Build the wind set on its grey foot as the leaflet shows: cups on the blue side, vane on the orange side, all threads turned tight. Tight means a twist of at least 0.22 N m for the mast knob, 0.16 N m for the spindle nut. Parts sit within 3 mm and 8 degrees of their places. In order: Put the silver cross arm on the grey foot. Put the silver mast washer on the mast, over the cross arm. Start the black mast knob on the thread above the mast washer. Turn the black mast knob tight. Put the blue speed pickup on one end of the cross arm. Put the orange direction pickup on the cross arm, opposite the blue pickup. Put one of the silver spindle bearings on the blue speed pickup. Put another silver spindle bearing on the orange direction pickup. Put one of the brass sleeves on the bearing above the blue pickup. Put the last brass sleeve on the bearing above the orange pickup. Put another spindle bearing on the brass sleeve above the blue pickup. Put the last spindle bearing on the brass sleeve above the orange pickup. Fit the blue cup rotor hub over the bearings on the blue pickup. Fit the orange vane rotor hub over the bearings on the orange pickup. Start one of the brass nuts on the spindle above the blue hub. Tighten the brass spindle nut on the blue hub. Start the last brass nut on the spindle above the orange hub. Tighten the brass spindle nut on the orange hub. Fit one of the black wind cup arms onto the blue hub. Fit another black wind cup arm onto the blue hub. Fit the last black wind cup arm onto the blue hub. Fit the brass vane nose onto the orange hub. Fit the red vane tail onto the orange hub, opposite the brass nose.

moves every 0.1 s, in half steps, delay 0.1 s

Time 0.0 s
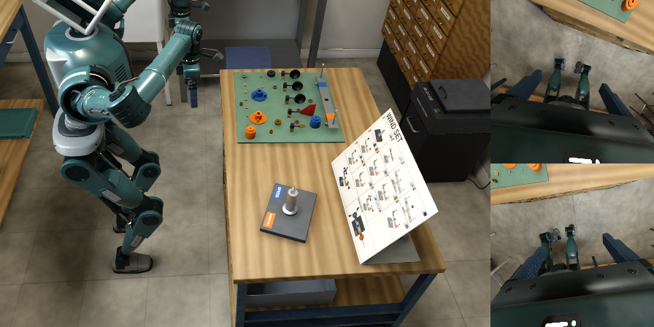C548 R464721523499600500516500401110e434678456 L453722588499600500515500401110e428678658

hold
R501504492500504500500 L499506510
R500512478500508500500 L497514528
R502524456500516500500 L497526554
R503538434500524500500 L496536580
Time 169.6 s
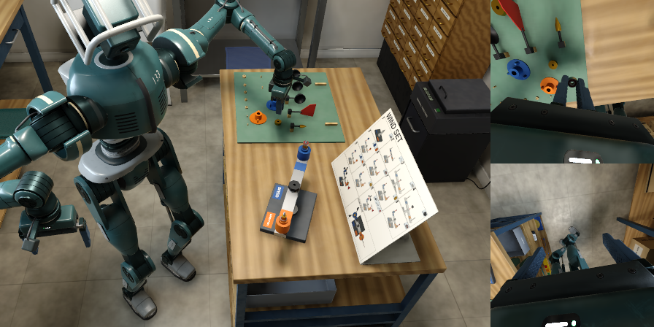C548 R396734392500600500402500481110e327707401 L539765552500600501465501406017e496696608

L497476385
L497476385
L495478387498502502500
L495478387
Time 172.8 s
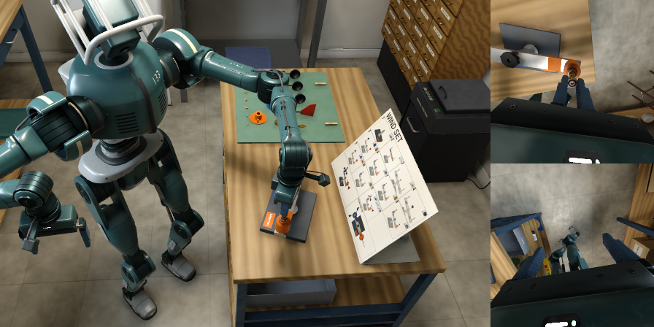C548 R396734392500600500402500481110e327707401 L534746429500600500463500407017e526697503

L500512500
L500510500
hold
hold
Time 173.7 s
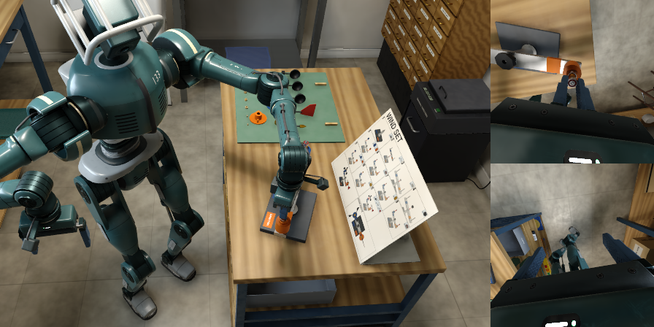C548 R396734392500600500402500481110e327707401 L534749429500600500463500407017e526699504

hold
L502508500502500500513
hold
L500502500500500500500
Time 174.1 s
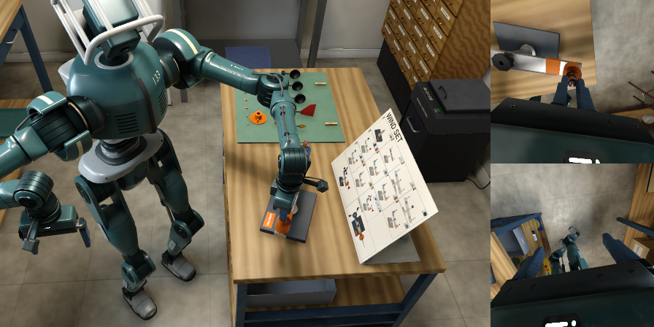C548 R396734392500600500402500481110e327707401 L534751429500600500463500407021e526700503

hold
L500500500
hold
hold
L500480500
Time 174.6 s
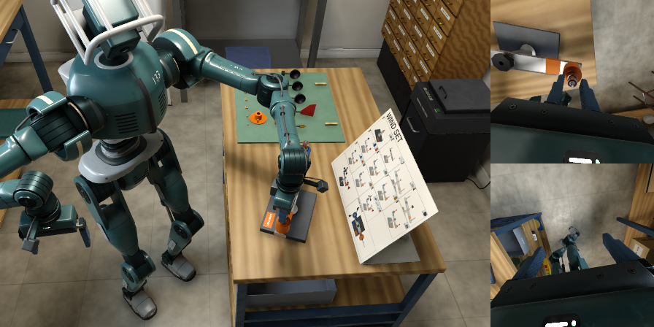C548 R396734392500600500402500481110e327707401 L534751429500600500463500407030e526700503

L499460506500500500513e502476504
L499452528e515474532
Re500502500 L502460557e526480557
L506480585e535494588
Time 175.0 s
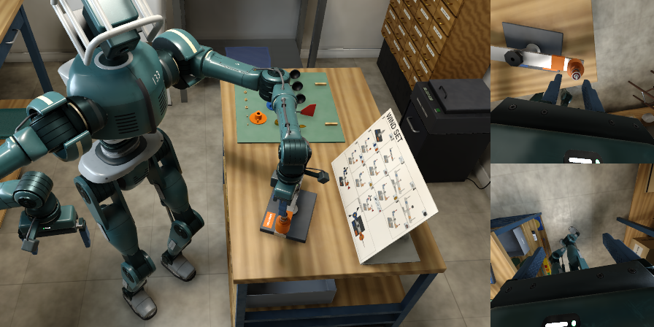C548 R396734391500600500402500481110e327707401 L534743434501600500463500407043e529695509

L506502603e534506600
L505516609e529512609
L503526611e521516613
L503526609
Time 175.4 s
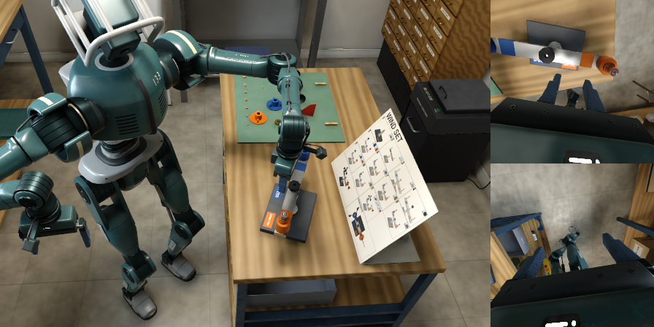C548 R396734391500600500402500481110e327708400 L535745456501600500463500407043e535697531

L503530611
L505530609
L505528609
L505528609
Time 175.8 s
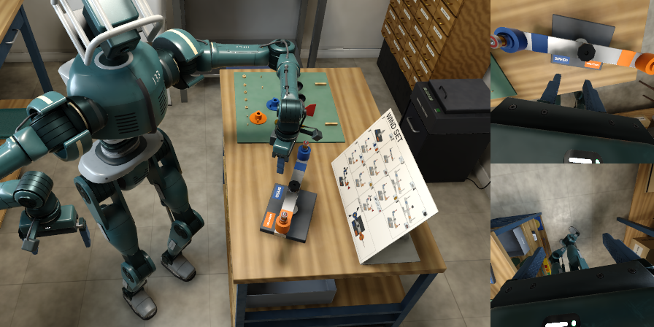C548 R396734392500600500402500481110e327708401 L536751479500600500463500407043e534700555

L503528609
L503528609
L503528609
L505528609
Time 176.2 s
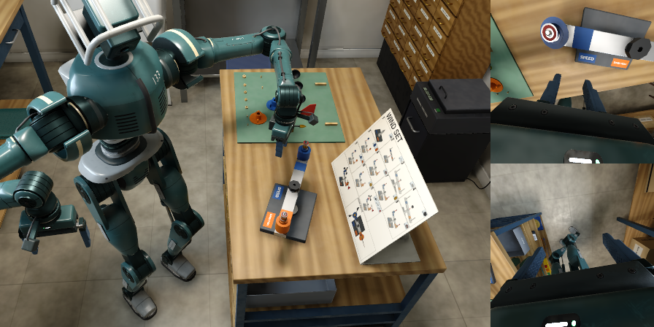C548 R396734392500600500402500481110e327708401 L536757502500600500463500407043e527701577

L505528609
L505528609502500498500
L505528611
L503528611
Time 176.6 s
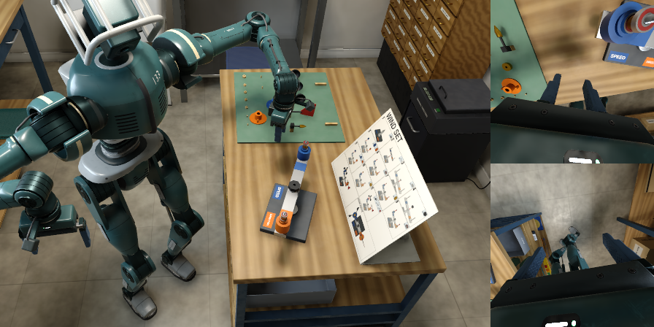C548 R396734392500600500402500481110e327708401 L537763525500600500463500407043e513699596

L503526609
L505526609e424482557
L505528609e425490549
L505528609
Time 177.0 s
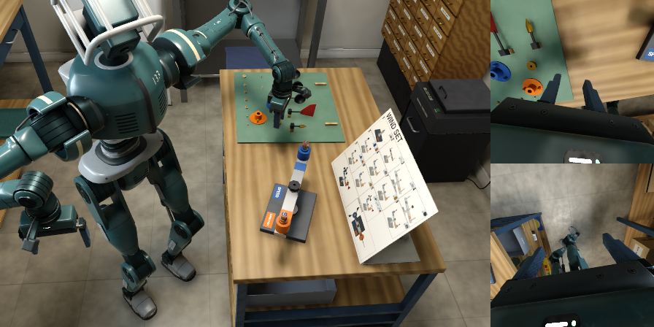C548 R396734392500600500402500481110e327708401 L538768548500600500463500407043e497695608

L503526609
L503526611
L503528609
L503528609
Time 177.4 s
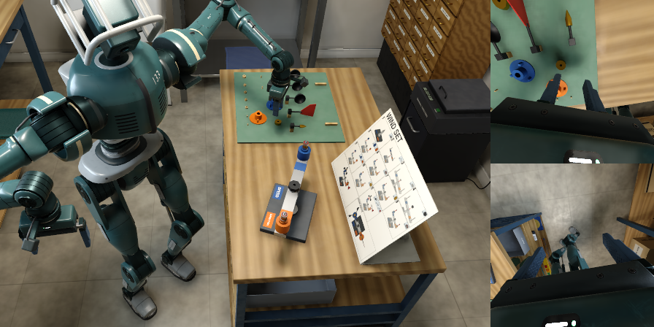C548 R396734392500600500402500481110e327708401 L539774571500600500463500407043e484692614

L505528609e461498512
L505526609
L504526605
L502520585
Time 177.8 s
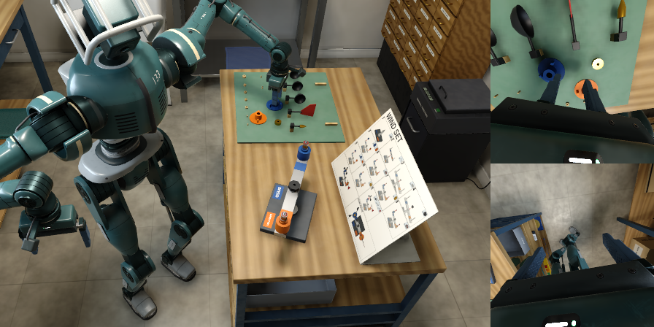C548 R396734392500600500402500481110e327708401 L540780593500600499463499407043e476691616

L502514557
L501506528502500500500
hold
hold
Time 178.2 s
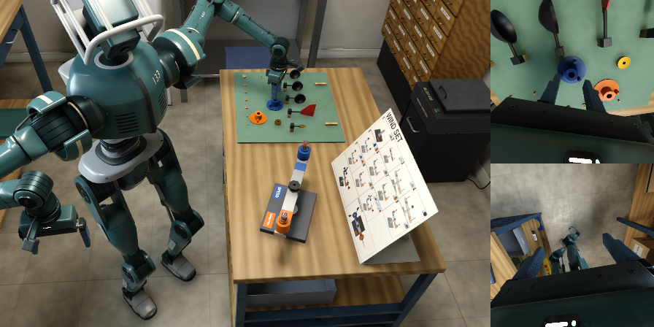C548 R396734392500600500402500481110e327708401 L540782601500600500463500407043e475691616

hold
hold
L500512500
L500524500
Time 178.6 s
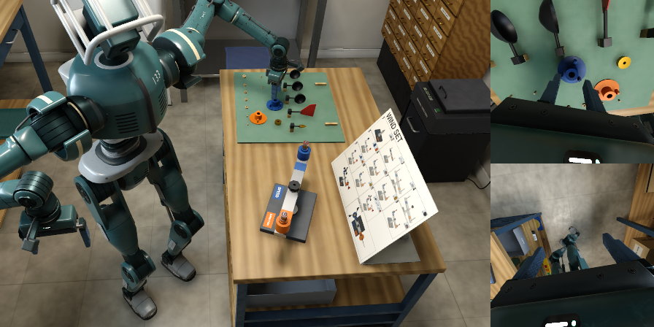C548 R396734392500600500402500481110e327708401 L540782601500600500463500407043e476691616

L500536500
L500538500
L500532500
L500522500
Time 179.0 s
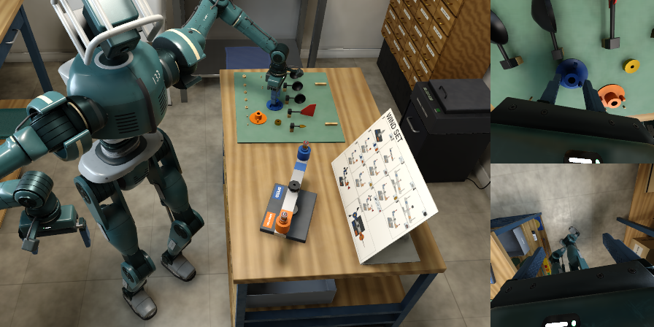C548 R396734392500600500402500481110e327708401 L540790601500600500463500407043e479692615

hold
hold
hold
L500500500500500500460
L500500500500500500460
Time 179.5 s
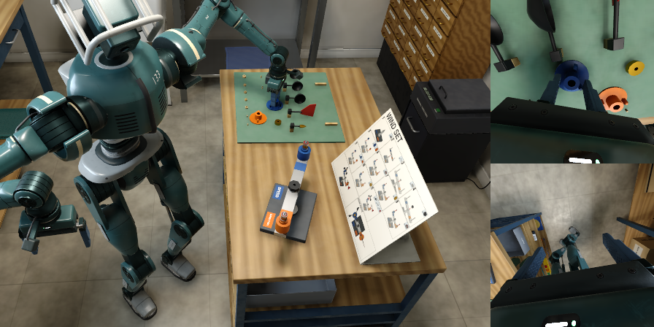C548 R396734392500600500402500481110e327708401 L540791601500600500463500407043e480693615

L500500500500500500460
hold
hold
hold
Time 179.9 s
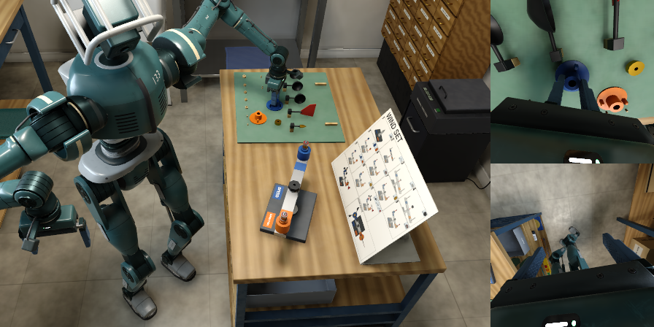C548 R396734392500600500402500481110e327708401 L540791601500600500463500407028e480693615

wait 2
L500482500e483500504
L500460500
L500436498
L501422490500498500500
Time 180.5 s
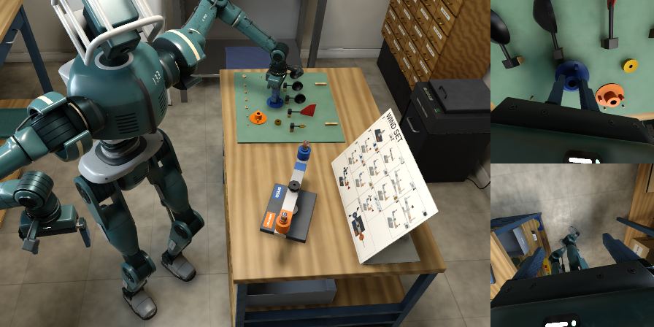C548 R396734392500600500402500481110e327708401 L540783601500600500463500407028e476691616

L508428461500490500500
L517440429500480500500
L523452408500476500500e535506491
L526456402498474500500
